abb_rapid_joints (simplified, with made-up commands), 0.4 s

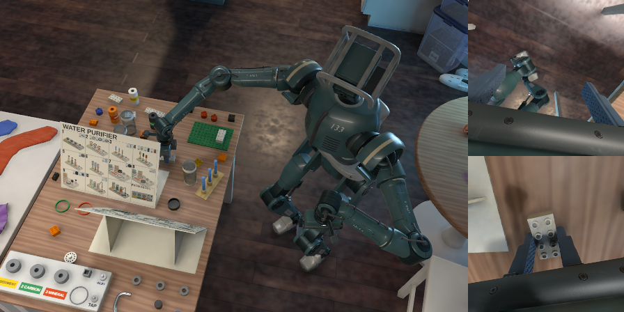R joints 82 42 -112 50 -76 65 42, 566 -417 20, 1 -1 -100, -59 -81 0, 31. L joints 72 67 -56 127 95 -108 -66, 347 277 242, 0 0 -100, 83 -56 0, 110. Torso joints 372. Base. Camera 974 634 1567, -35 -47 -81, -84 55 4
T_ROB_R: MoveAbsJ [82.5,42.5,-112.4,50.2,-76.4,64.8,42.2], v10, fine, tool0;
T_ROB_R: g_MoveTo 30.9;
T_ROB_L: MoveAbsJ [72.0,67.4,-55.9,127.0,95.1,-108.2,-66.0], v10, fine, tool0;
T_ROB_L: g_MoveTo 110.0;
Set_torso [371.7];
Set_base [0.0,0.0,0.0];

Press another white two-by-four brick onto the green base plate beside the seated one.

T_ROB_R: MoveAbsJ [85.2,44.5,-112.6,54.0,-77.3,66.4,43.4], v40, fine, tool0;
T_ROB_R: g_MoveTo 0.4;
T_ROB_L: MoveAbsJ [72.0,67.4,-55.9,127.1,95.1,-108.2,-66.0], v10, fine, tool0;
